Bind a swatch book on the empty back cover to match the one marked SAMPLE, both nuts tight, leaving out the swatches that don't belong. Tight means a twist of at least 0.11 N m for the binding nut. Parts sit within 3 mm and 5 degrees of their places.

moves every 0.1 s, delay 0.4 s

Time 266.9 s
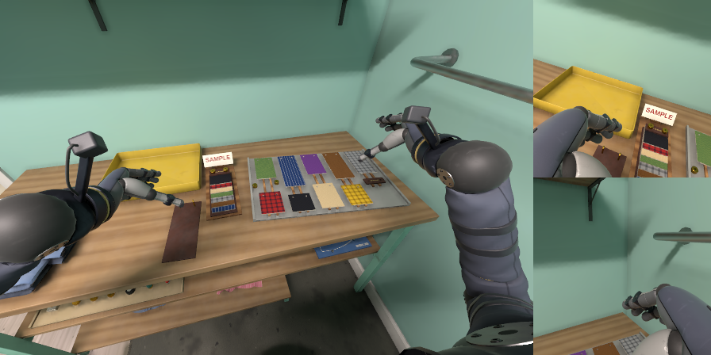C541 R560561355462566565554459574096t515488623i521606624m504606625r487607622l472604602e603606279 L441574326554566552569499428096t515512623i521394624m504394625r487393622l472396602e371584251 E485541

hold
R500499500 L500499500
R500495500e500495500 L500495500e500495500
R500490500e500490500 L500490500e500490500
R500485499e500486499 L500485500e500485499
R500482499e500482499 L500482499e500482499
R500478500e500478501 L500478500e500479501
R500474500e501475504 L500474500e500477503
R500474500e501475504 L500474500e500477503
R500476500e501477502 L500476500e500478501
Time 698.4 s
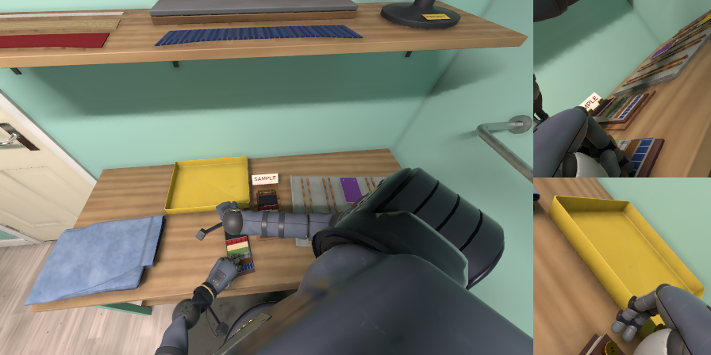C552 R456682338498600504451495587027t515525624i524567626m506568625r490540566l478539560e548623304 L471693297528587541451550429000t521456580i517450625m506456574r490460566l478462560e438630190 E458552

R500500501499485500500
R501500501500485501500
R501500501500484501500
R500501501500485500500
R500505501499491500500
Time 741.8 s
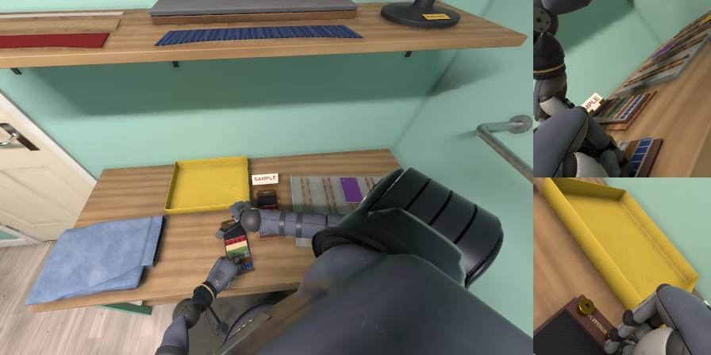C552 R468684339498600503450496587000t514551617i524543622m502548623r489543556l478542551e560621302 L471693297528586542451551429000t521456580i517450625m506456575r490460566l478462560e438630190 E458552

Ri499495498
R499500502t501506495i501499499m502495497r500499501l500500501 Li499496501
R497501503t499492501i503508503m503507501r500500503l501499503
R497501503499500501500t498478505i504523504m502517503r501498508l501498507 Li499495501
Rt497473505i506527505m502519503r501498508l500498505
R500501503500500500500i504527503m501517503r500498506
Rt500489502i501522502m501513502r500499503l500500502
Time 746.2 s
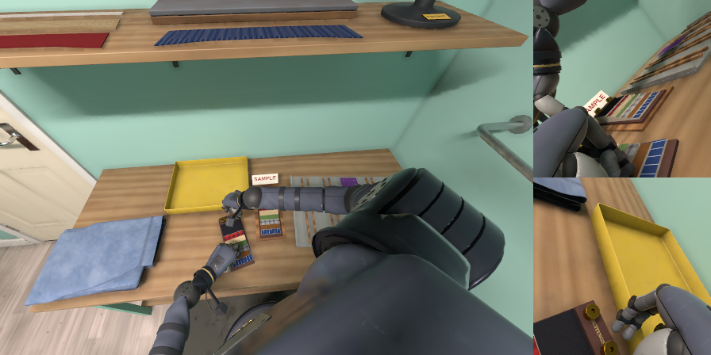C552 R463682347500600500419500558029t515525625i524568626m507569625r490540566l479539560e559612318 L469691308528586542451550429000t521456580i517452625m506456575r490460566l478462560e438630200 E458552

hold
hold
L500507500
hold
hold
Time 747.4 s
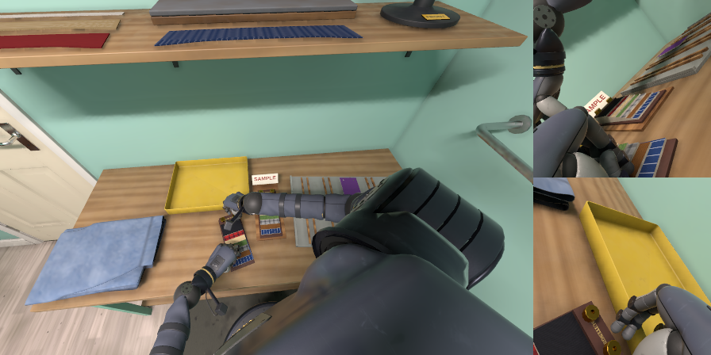C552 R462683347495600504426494567028t515525625i524568626m507569625r490540566l479539560e559615314 L469692308529586543451551430000t521456580i517452625m506456575r490460566l478462560e438630201 E458552

R500504500500515500500
R499502501500509500500 Li500503499
Li499500500
R500501501500501499500 Li500501500
R500501501 Li500503499
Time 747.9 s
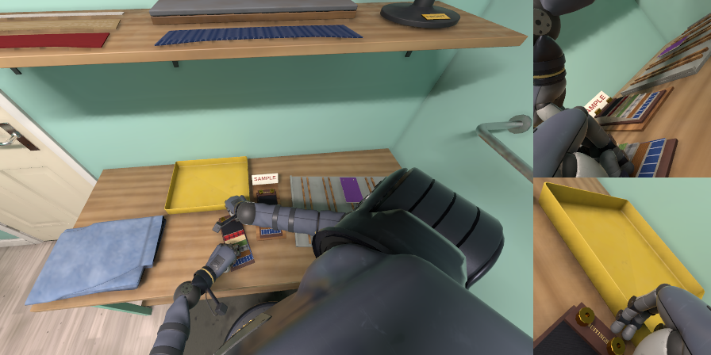C552 R463685346496600505449493586028t515525625i524568626m507569625r490540566l479539560e555622304 L469691309529586543451551430000t521456580i517451625m506456575r490460566l478462560e438630201 E458552

hold
hold
hold
hold
R499501502
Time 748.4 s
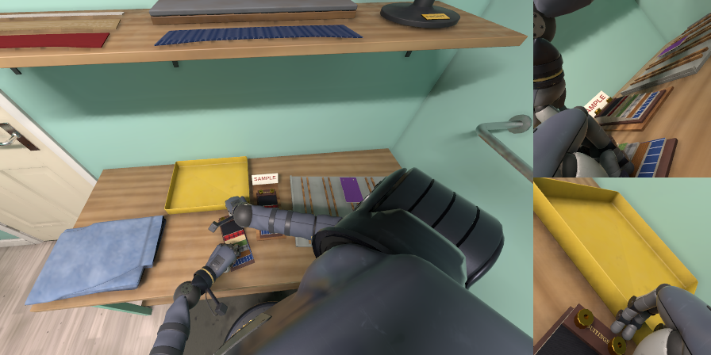C552 R462686347497600506454494589028t515525625i524568626m507569625r490540566l479539560e552624301 L469692308529586543451551430000t521456580i517452625m506456575r490460566l478462560e438630201 E458552

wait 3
Rt500507500i500494500m500496501
hold
Rt500507500i500494500m500495500
Rt500506499i500498499m500494499
Rt500506499m500493499 Li500501500
Rt500506499m500499499 Li500499500
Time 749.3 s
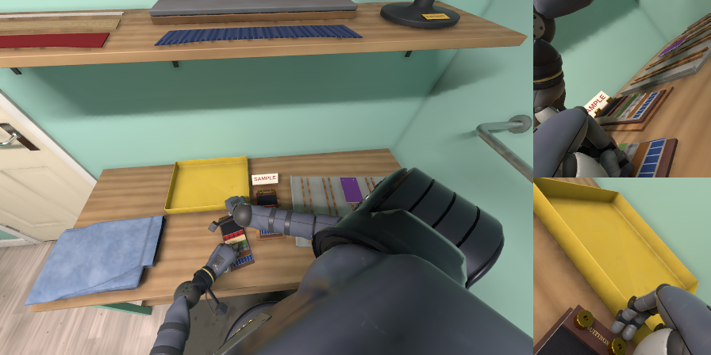C552 R462686347497600506454494589026t515526625i524566626m507568625r490540566l479539560e552624301 L469692309529586543451551429000t521456580i517452625m506456575r490460566l478462560e438630201 E458552

Rt500505500
Rt500504499i499498500m500496499
Rt501512495i498493498m499490497r500500497l500501498 Li500499500
Rt502520491i498488496m499486495l501500497 Li500499500
Rt503522490i498488496m499485494r500500497l501500497
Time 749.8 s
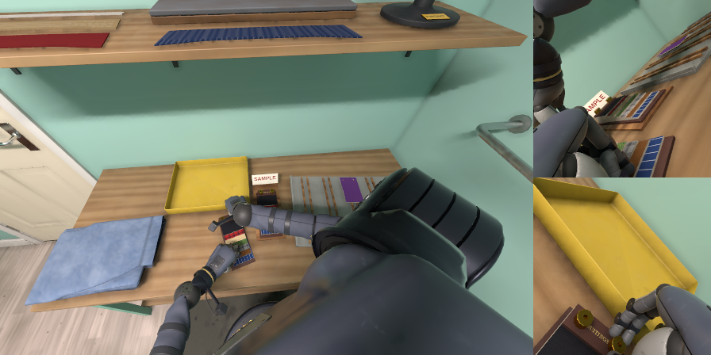C552 R462685347497600506454493589012t515535624i524562625m507562626r490540566l479539560e552624301 L469692308529586543451551429000t521456580i517453624m506456575r490460566l478462560e438630201 E458552

Rt503520491r500500497l501500497
Rr500500497
R500502500500500500500r500500497l500500498 Li499498501
Rm500485493r500500497l500500498
Rl500500498 Li499497501
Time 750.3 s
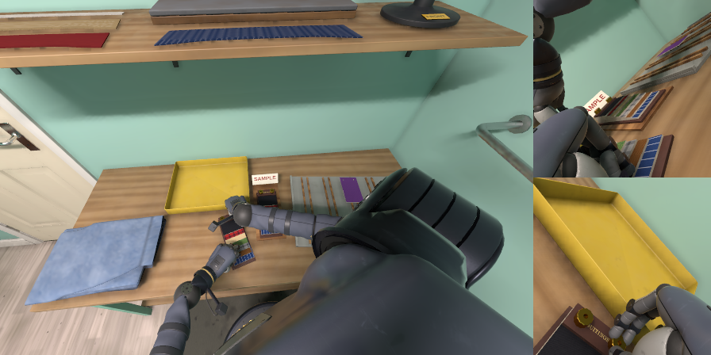C552 R462685347497600506454493589005t515541623i524559624m506562626r490540563l479539557e552624301 L469692308529586543451551429000t521456580i518454624m506456575r490460566l478462560e438630201 E458552

R500502501499504500500r500501497l500501498
R500502500499511500500
R500502500500513500500
Ri497488496r499501499l500501499
hold
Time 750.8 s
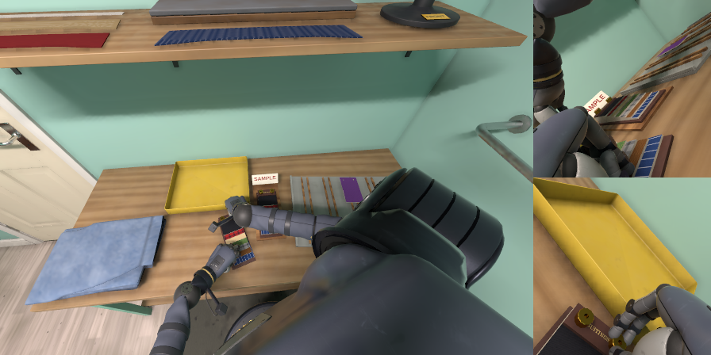C552 R462685347497600507454493589007t515540623i524560625m505563626r490540559l479539554e552624301 L469692308529586543451551429000t521456580i517452624m506456575r490460566l478462560e438630201 E458552

hold
R501503500499508499500i497487495r500502499l500501499
R500503500499515499500
R500502500499512500500
hold
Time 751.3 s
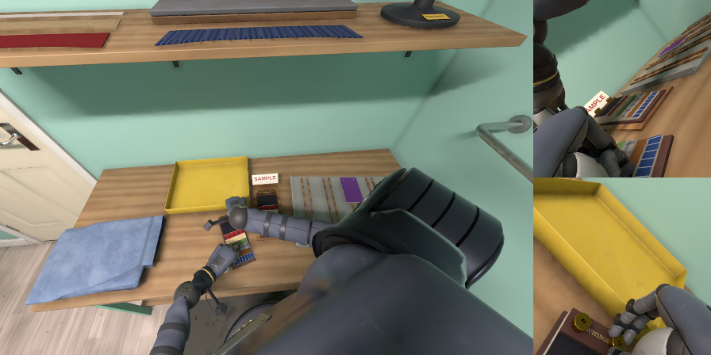C552 R462685347497600507466492594009t516539623i525562626m505563626r490542557l479541552e549626297 L469692308529586543451551429000t521456580i517452625m506456575r490460566l478462560e438630201 E458552

hold
R501503500500508499500t500522491i497486495 L500507501
R500503500500514499500 Li500499500
R500502500500511499500
hold
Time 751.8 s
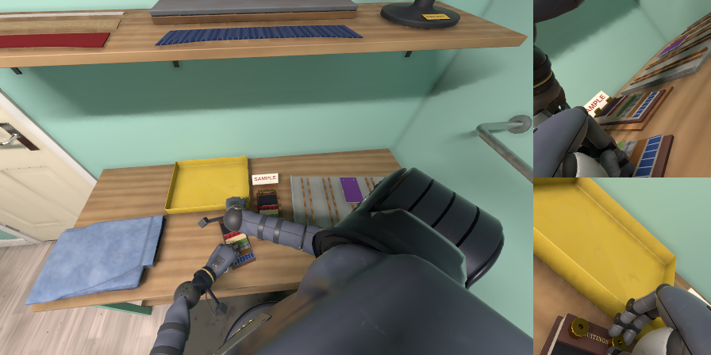C552 R462685347498600507480493598009t517539623i525562625m505563626r490543556l478542551e544628294 L469692308529586542451551429000t521456580i517452625m506456575r490460566l478462560e439630202 E458552

R501502501499501500500 Li499498501
hold
R501502500499502500500
R501502500499508500500e493500499 Li500499500
R501503501499514500500e488500501
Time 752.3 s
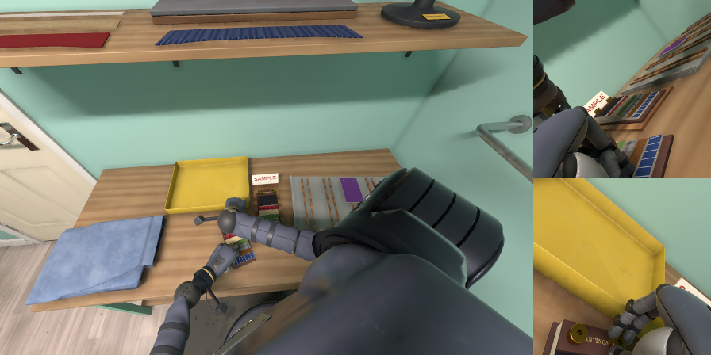C552 R462685347500600508494492599004t515541623i524559625m506563626r490543556l478542551e540629291 L469692309529586543451551430000t521456580i517452624m506456575r490460566l478462560e439630202 E458552

R501503501500511500500
Li499498500
Rt504519491i497490496m500484493
hold
R500501501500500500500
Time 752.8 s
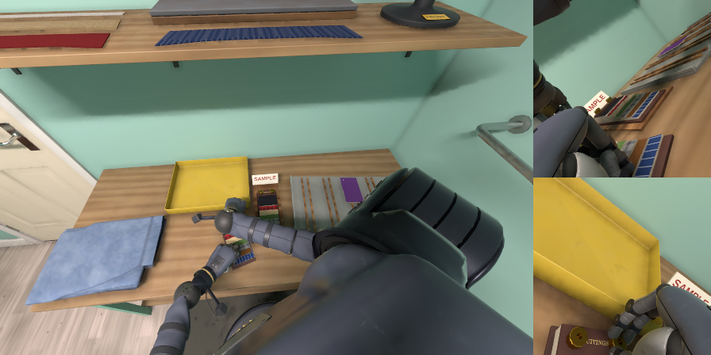C552 R462686347500600507504493600004t514542623i525558625m506563626r490543556l478542551e537629291 L469692309529586543451551430000t521456580i517452625m506456575r490460566l478462560e439630202 E458552

Li500499500
hold
hold
Rt503511496
hold
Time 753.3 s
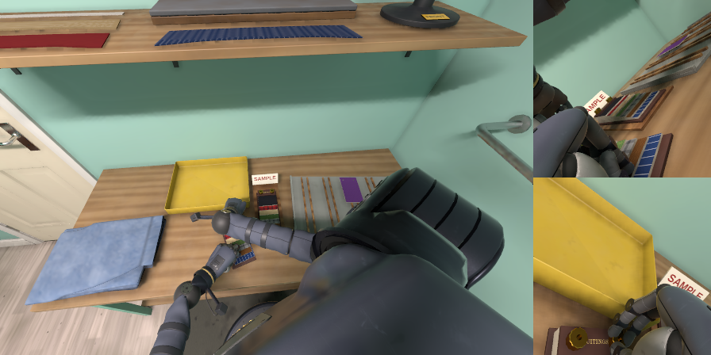C552 R462685347501600508508492599000t516545621i525561625m505560626r490543556l478542551e535629291 L469692309528586543451551429000t521456580i517452625m506456575r490460566l478462560e438630202 E458552

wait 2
Rm500486493
Rt501503498i498493497m500493495r500499502l501499503
Rt500488502i499501499m501502498r500499505
Rt500479504i500506500m501507499r500497509l500499505
Rt500477505i500507501m501508500l500499504 Li500498500
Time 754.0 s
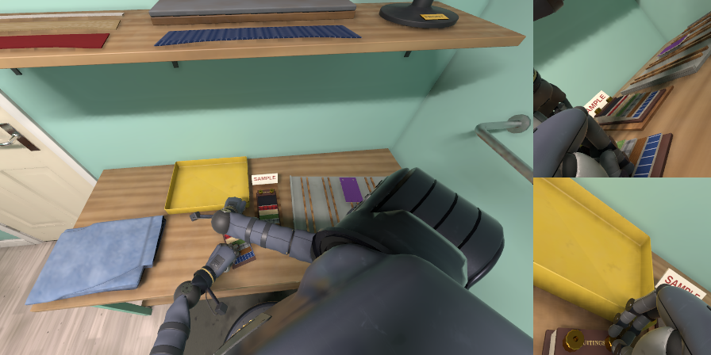C552 R461684347500600509508491599000t515547621i525562625m505561626r490543556l478542551e535629291 L468692309528586543451551429000t521456580i517452625m506456575r490460566l478462560e438630202 E458552

Rt501475505i499508501m501507501
Rt500491501m501505500r500500502l500500502 Li499497500
Rt500500499m501502500l500500502 Li499497500
Rt500504500i500499500m500499500l501499503
Rt500503500i500498500m500498500l500500501
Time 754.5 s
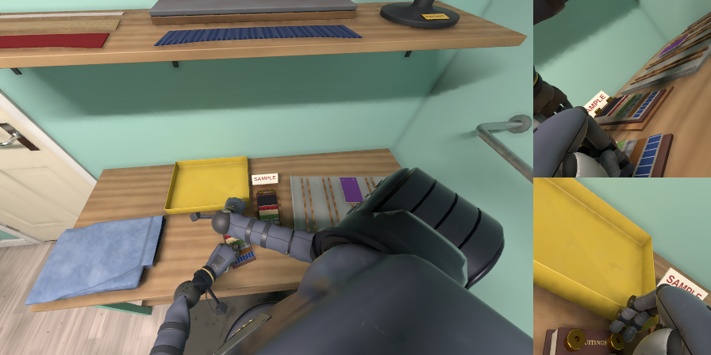C552 R462685347501600508508492599026t515527624i525568626m506568625r490540565l478540556e535629291 L469692309528586543451551429000t521456580i517452624m506456575r490460566l478462560e438630202 E458552

Ri500497500m499497500l500499501
hold
hold
Rm500498500
Ri500498499
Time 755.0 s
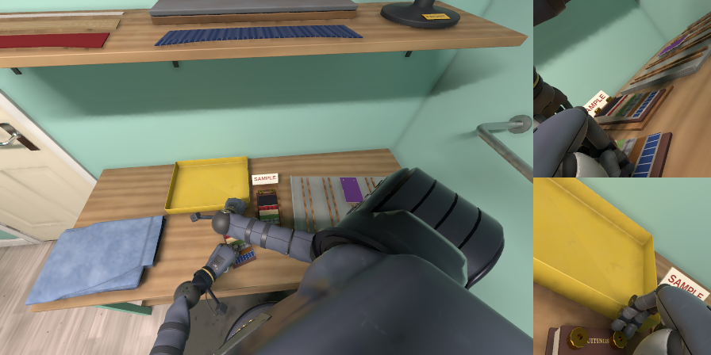C552 R462686347500600508508492599030t515525624i524570626m507570625r490540566l478539559e535629291 L469692309529586543451551429000t521456580i517452625m506456575r490460566l478462560e438630201 E458552

R500497500499500500500m500498499
R501491500t500502500i500498499m500498499
R501491501498495499500t500505499i500497500m500496499 Li499496500
R501495502498489499500t500509498i499496500m500495499r500500498l501501498
R500498504498485500500t500509498i499496500m500496499r500500497 Li499496501
R500500504499484500500t500499500i500499500m500500501r500500501l501500500
R500501504500484500500t500495501i501501500m500502501r500500502 Li499496501
R499501503500484501500 Li499495501
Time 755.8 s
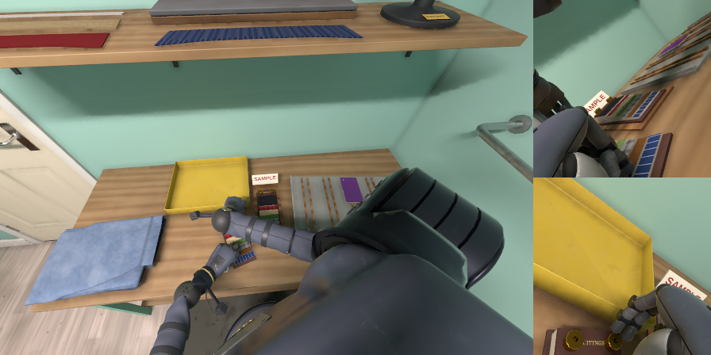C552 R462683347501600507505493600025t515527624i524567625m506567625r490540566l478539560e537629291 L469692309528586543451551429000t521456580i517451625m506456575r490460566l478462560e439630202 E458552

R499501503499484501500t500497501l500500501 Li499494501
R500501504499484500500
R500500504500484500500
R500500502500485500500e515490516
R500503501500489500500 Li499494501
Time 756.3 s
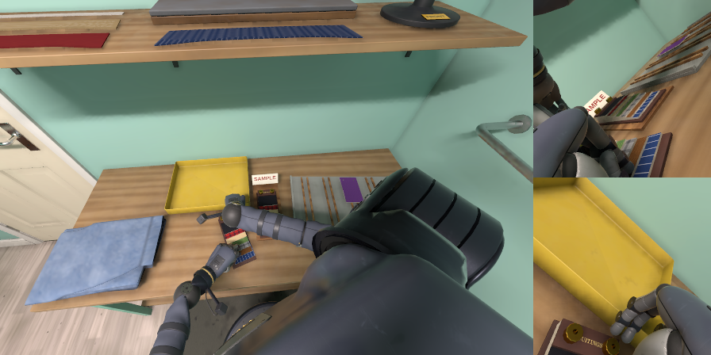C552 R462682348499600505477495597021t515529624i524565625m506565625r490540566l479539559e545627297 L469692309528586543451551429000t521456580i517451625m506456575r490460566l478462560e438630202 E458552

R500507501
R500509501
R500508501
R500505501
hold
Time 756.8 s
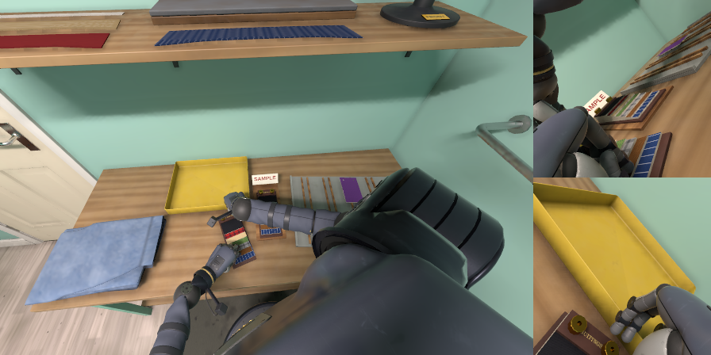C552 R462683349498600505452495587023t515528624i524565625m506566625r490540566l479539560e552623304 L469692309528586543451551429000t521456580i517450625m506456575r490460566l478462560e438630202 E458552

hold
Rt500502500i500499500m500498500
Rt500505500i500496500m500495500
R500501501t500505500
Rt500505500i500496500m500495500
Rt500499500i500496500m500499500
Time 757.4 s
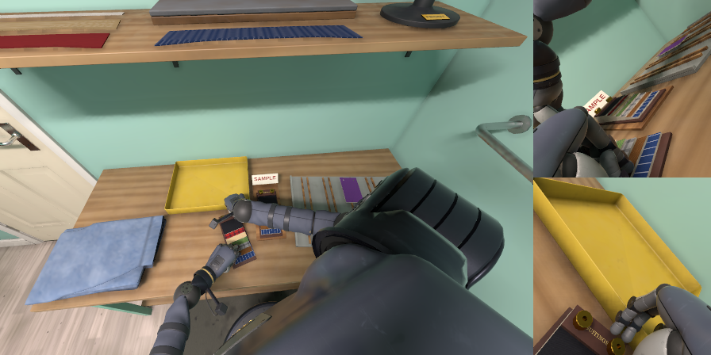C552 R462685349498600505451495587023t515528624i524565625m506566625r490540566l479539560e551623304 L469692309528586543451551429000t521456580i517450625m506456575r490460566l478462560e438630202 E458552

Rt500499500i500496501
Rt500503499i499500500m500498499
Rt501515496i498495498m500492497r500500498l500500498
Rt502523492i498491496m500488495r500500497
R500501501500504500500t502522492i498490496r500500497l501500497
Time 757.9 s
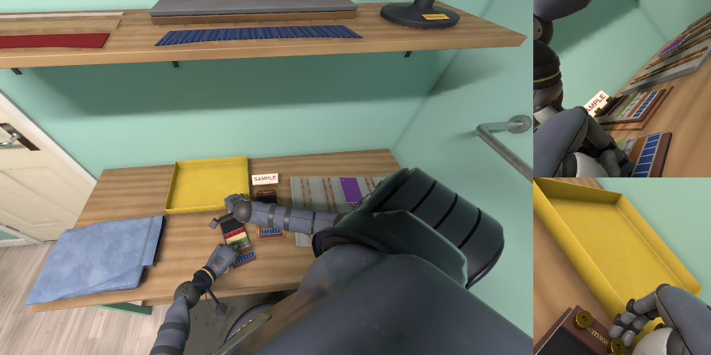C552 R462685349498600505451495587015t515531625i524561625m506561626r490540566l479539560e551623304 L469692309528586543451551429000t521456580i517450625m506456575r490460566l478462560e438630202 E458552

R499501501500510500500r500500497
R499501501500513500500r500500497l501501497
R499501501500514500500t502522492m499488495r500500497
R500501501500510500500t503525490i498489496m498487494r500500497l500500498
Rt504528488i498487495m498485493r500500497l500500498
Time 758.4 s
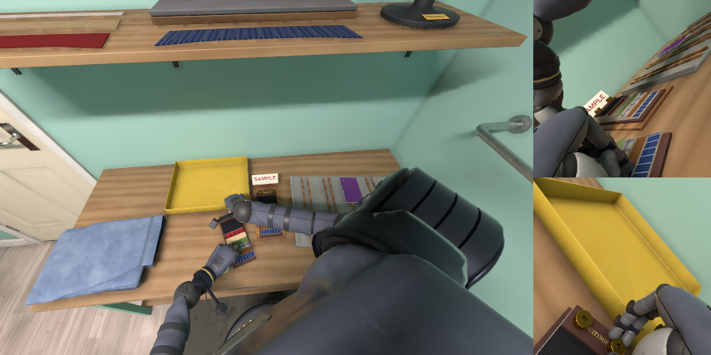C552 R462686349498600505453495588011t515533624i524559625m507560625r490540564l479539558e551623303 L469692309528586543451551429000t521456580i517450625m506456575r490460566l478462560e438630202 E458552

Rl500500498
Rr500501498l500501498
Rt502523491i498489496m501488494r500501498
Rt501520492i499491496m501490495l500501499
Rr499501499l500501499
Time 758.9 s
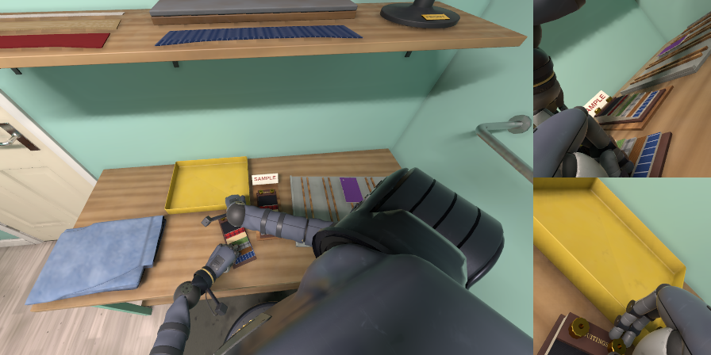C552 R462686349499600505470495595011t515534624i523559625m505560625r490540559l479540554e546626298 L469692309528586543451551429000t521456580i517450625m506456575r490460566l478462560e439630202 E458552

hold
R500501502i498491497m500489495r499501499
hold
Rt501518493m500491496r500502499 Li499497501
R500502501t501518494m500490496 Li500498500
Rt502523490i498491496m500488494r500501500 Li500500499
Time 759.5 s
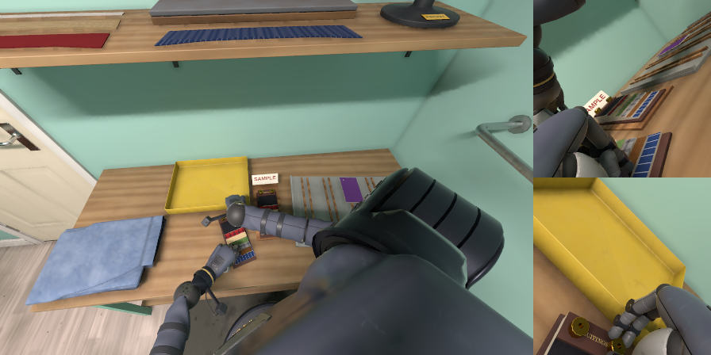C552 R462686349499600505470495595010t516534624i525559624m506560625r490542557l478541551e546626298 L469692309528586543451551429000t521456580i517450625m506456575r490460566l478462560e438630202 E458552

R500503501499501500500t503526488i497489495m500486493 Li500502499
R500504501499503500500 Li501504499
R500504501499510500500i497489496 Li501505499
R500504500499514500500t502526488i497488496
R499504500 Li500504499
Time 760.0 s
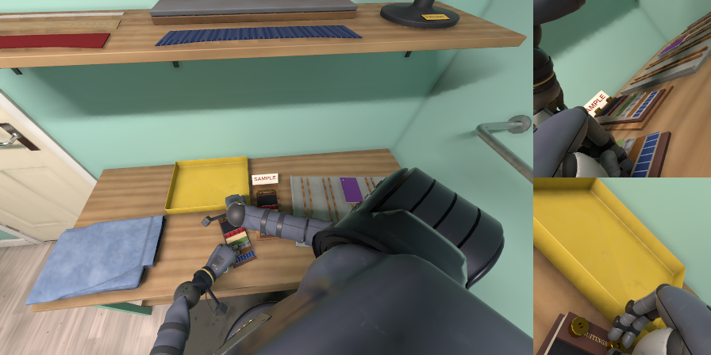C552 R462685349499600506470494595005t516538623i524556624m506559625r490543556l478542551e546626299 L469692309528586543451551430000t521456580i516446626m506456575r490460566l478462560e439630202 E458552

R500504500499503500500i497487495m499486494 Li500503499
Rt499525488
Rt498525488
R500504500i496485494m499487494
Ri495483493
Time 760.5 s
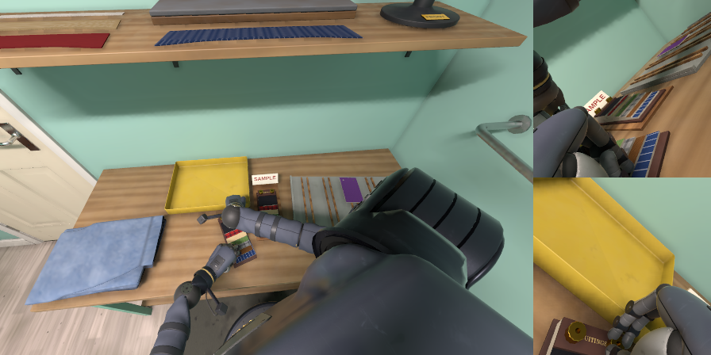C552 R462686349500600506483494598003t520540623i524557625m506557624r490543556l478541551e542628295 L469692309529586543451551430000t521456580i517450625m506456574r490460566l478462560e439630202 E458552

Rt497517491i495483493m500498500
Rt500512494i497489496m500501502 Li501505499
R503501503t500504499i498495498m500507504r500499501l500500501
R503499503t499486505i500506501m501516506r500499505l500499504 Li501505498
R502498503t498473507i501514502m501521507r500497508l501498505 Li501505499
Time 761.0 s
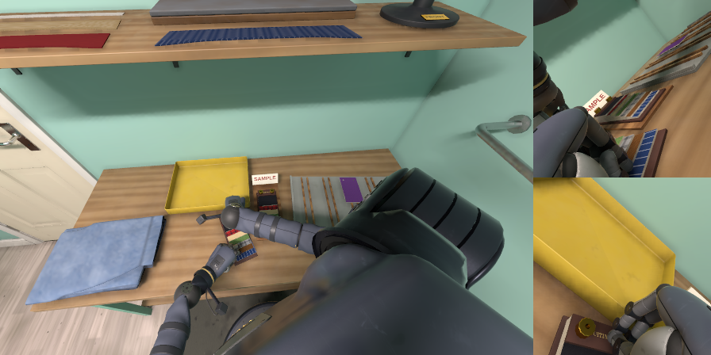C552 R461686349499600505483495598000t519553618i524554624m505542617r490543556l478541551e542628295 L469692309528586543451551429000t521456580i516448626m506456575r490460566l478462560e439630202 E458552

R502498503t498472506i501513501r500499505l501498507
R501495503m501520507 Li501506498
R500491504m501524507r500500502l500499502 Li501506498
R500492504m501524506l500500501
Rm500507501r500500502
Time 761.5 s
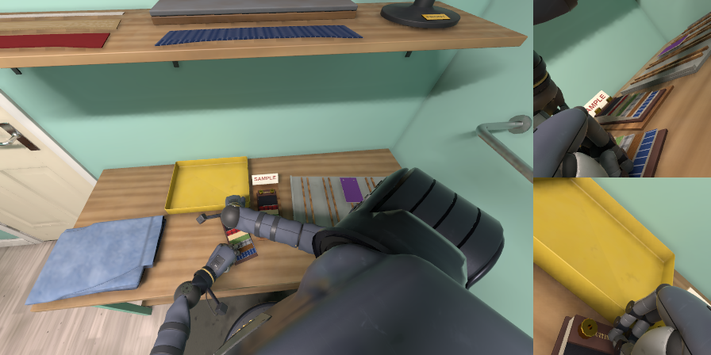C552 R461685349499600505484495599000t517546621i524559625m505547618r490542561l479540555e542628295 L469692309528586543451551430000t521456580i517448626m506456574r490460566l478462560e439630202 E458552

Rm500497499r500500502 Li501505498
Li501506498
Rr500499501
Rm500498500 Li501507497
Li501508497
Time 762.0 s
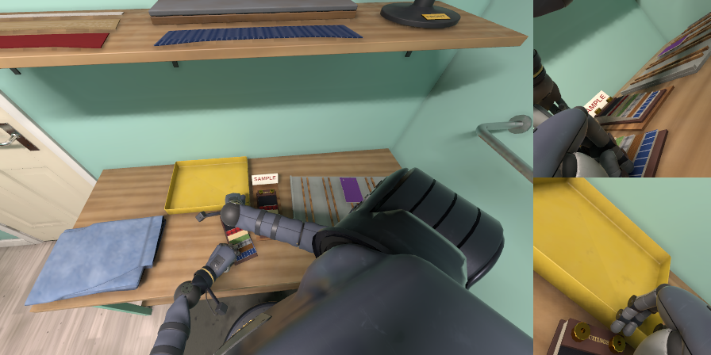C552 R462682349500600505484495599031t515525624i524568625m507575626r490541565l479539559e542627295 L469692309528586543451551430000t521456580i517449625m506456574r490460566l478462560e439630201 E458552

R499500500
Li501507498
Li501508497
Li502509496
Li502511495
R500501502500502499500i499500500 L500505498i503514494
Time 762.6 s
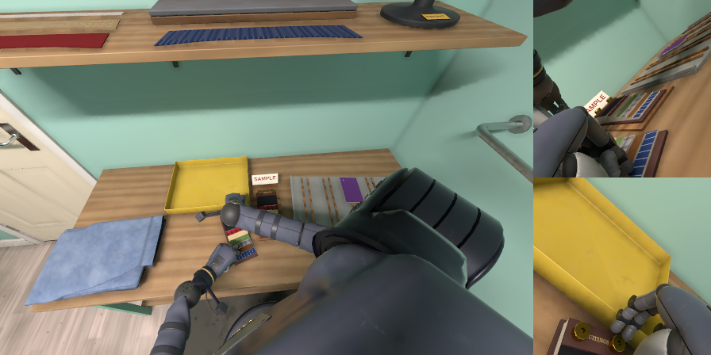C552 R462682349500600505484495599028t515525624i524568625m506568625r490540566l479539559e542627295 L469692309529586543451551430000t521456580i517450625m506456574r490460566l478462560e439630202 E458552

R501501505500507497500t501505499i499498499m500497499r500500499l500500499 L500503498i502513495
R501500507500511496500t501500500i499500500m500499500r501500500l501500500e484501502 L500500497i501514494
R501500507501512496500t500504500i500498500m500498500r500500499l500500499 L499494499i498504498
R501502506501509496500t500507499i500496500m500497499r500500497l500500498 L500491500
R501506503500505498500t500500501i500499500m500499500r499500500l500500501 L500493500i499494503
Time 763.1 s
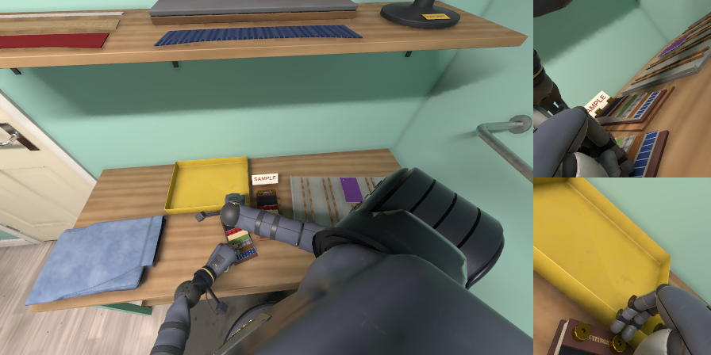C552 R461682349500600505485495599028t515525624i524568625m506568625r490540566l479539559e542628295 L469692309528586543451551429000t521456580i519451625m506456574r490460566l478462560e438630201 E458552

R501507501t500501500i500499500m500499500r500500501l500500501 L501497500i499493503
R501507500t500497501i500501501m500501501 Li499494503
R500506500
Li499498501
Rt500499500m500502501
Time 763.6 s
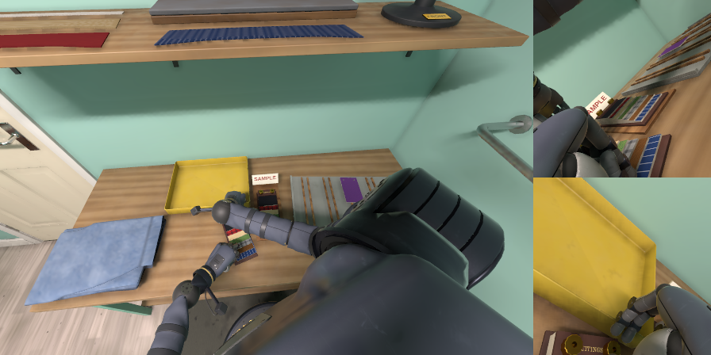C552 R463683352507600505501495600018t515531624i523564625m506565624r490540564l479539558e535628295 L469689308528586542451550429000t521456580i518459622m506456574r490460566l478462560e437630200 E458552

Rt500504500i500495500m500498501
Rt500505500i500494500m500496501
Rt500505500i500493499m500496500
Rt500500499i500495500m500494500
Rt500503499i500498499m500499499
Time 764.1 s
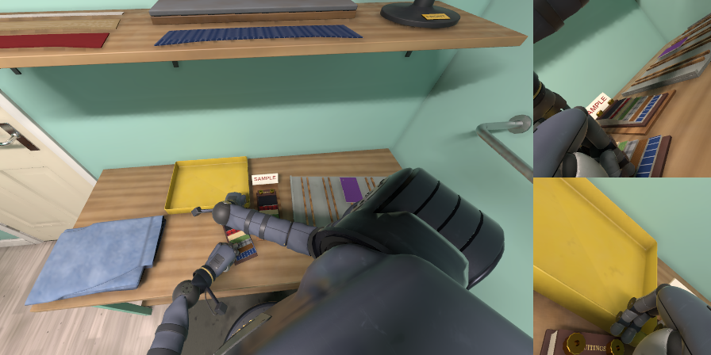C552 R463685352507600506501494600022t515528624i523565626m506564625r490540566l478539559e534628295 L469689308528586542451550429000t521456580i517453624m506456574r490460566l478462560e437630200 E458552

Rt500509498i499497499m500497499r500500499l501500499
Rt501514497i499495498m500496498r500500497l501500497
Rt501515496m500495498
Ri499493498m500494497r500500497l501500497
Rr500500497l501500498
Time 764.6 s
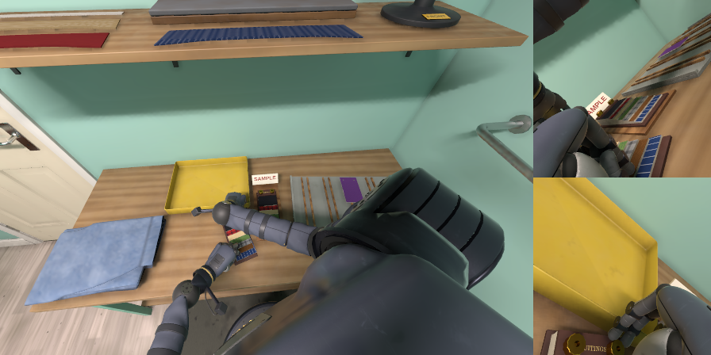C552 R463685352507600505501494600014t515531624i524559626m506560625r490540566l478539559e534628295 L469689308528586542451550429000t521456580i517452624m506456574r490460566l478462560e437630200 E458552

Rl500500498
Ri499494498r500500497l500500498
hold
Rr500501497l500501498
R500501498 L499499500
R501501495
R501501490t502514496r500501499l500501499 L500499501
R501501485 L501500502
